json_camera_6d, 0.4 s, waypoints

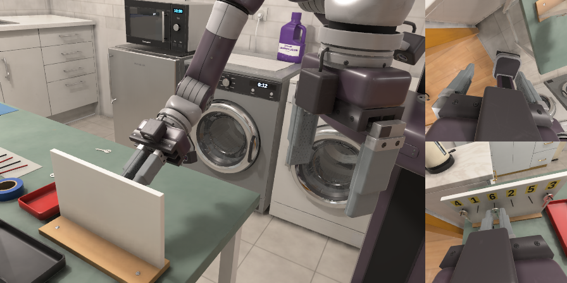R -140 74 559, -46 75 -48, -86 -25 44, 17. L 123 37 357, -6 90 42, -35 -41 84, 94. Base. Camera 418, 6 -91 -42
{"right": {"position": [-0.140, 0.074, 0.559], "rotation": [-0.213, -0.616, -0.758, -0.860, -0.250, 0.445], "gripper": 0.017}, "left": {"position": [0.123, 0.037, 0.357], "rotation": [-0.936, 0.100, -0.338, -0.348, -0.414, 0.841], "gripper": 0.094}, "base": [0.000, 0.000, 0.000]}

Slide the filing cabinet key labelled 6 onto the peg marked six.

{"right": {"position": [-0.146, 0.081, 0.550], "rotation": [-0.217, -0.614, -0.759, -0.857, -0.253, 0.450], "gripper": 0.013}, "left": {"position": [0.123, 0.037, 0.357], "rotation": [-0.936, 0.099, -0.338, -0.348, -0.413, 0.841], "gripper": 0.094}, "base": [0.001, 0.000, 0.001]}
